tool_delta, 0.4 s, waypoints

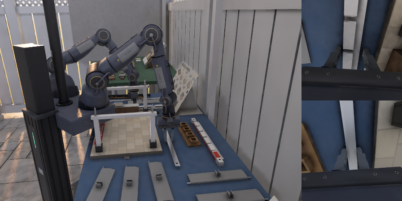R 80 632 1098, 1 100 -1, -99 1 -10, 22. L -122 627 1530, 0 100 0, 10 0 -99, 51. Base. Camera 1428, -1 35 94, 100 2 0

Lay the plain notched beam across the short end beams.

R500500503499499499513 L500500507500500499449 B500500500
